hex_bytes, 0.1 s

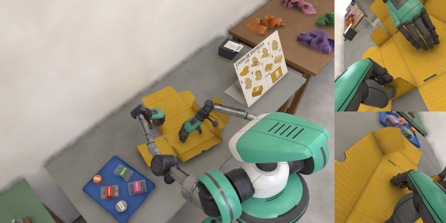R 41 1363 891, -3 100 0, -89 -3 -46, 96, tips 15 -10 123, 21 104 125, 4 105 125, -12 104 122, -27 101 104. L -141 1316 953, -4 100 7, -84 0 -54, 0, tips 16 -43 122, 21 -55 124, 4 -57 125, -12 -58 122, -28 -55 109. Base. Camera 1378, -6 78 62, 100 7 0

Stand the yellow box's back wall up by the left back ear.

8008008008008008000007FE8108058008008008008008008008008008008008007F480880E800800800FFF80080080080080080080780E7ED800800800800800800800802802
